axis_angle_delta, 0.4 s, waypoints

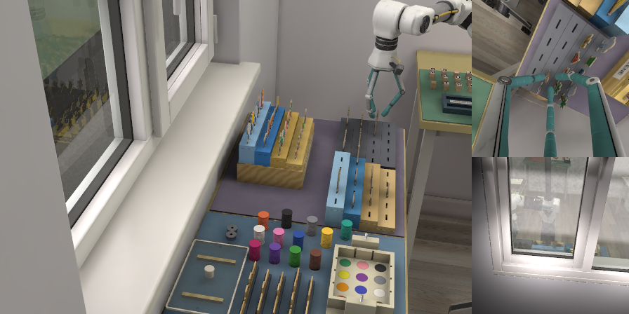R 553 -222 82, 0 1 -100, 100 9 0, 26, tips 0 -19 199, 16 10 199, -17 10 199. Base. Camera 453 1395 937, 26 -80 -54, -95 -31 0

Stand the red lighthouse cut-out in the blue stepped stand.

position: 0.3 -1.2 -4.7; rotation: -0.99 -0.16 0.00 0.4; gripper: 2.6; thumb: 0.0 0.0 0.0; index: 0.0 0.0 0.0; middle: 0.0 0.0 0.0
base: 0.0 0.0 0.0
